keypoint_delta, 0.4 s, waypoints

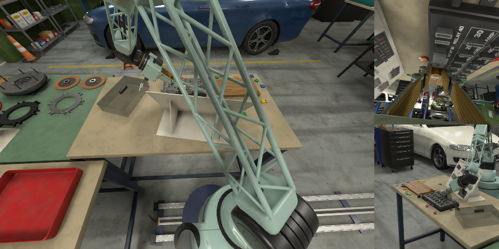R -33 502 657, 78 62 3, -4 0 100, 29. Camera 583, 0 82 58, 100 0 0

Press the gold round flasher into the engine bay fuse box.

R498498500503498485501498515
